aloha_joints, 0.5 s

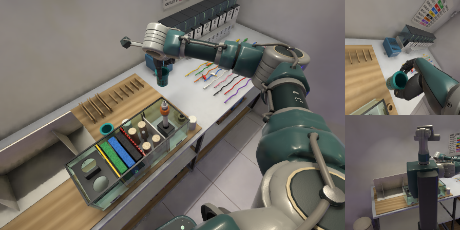R joints 74 50 -77 96 43 -86 82, 623 -259 249, 1 0 -100, 80 -60 1, 52, tips 15 13 125, 24 79 125, 6 80 125, -10 44 56, -22 42 51. Torso joints 779. Base. Head -28 54. Camera 118 -39 710, 51 -27 -82, -47 -88 0
[1.291, 0.878, -1.344, 1.677, 0.747, -1.502, 1.439, 0.54, 0.015, 0.013, 0.125, 0.024, 0.079, 0.125, 0.006, 0.080, 0.125, -0.010, 0.044, 0.056, -0.022, 0.042, 0.051, 0.779, 0.000, 0.000, 0.000, -0.490, 0.949]

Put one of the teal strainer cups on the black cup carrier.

[1.282, 0.696, -1.376, 1.859, 0.722, -1.776, 1.729, 0.39, 0.016, 0.024, 0.123, 0.024, 0.073, 0.125, 0.006, 0.075, 0.124, -0.010, 0.044, 0.055, -0.022, 0.042, 0.051, 0.781, 0.000, 0.000, 0.000, -0.491, 0.949]
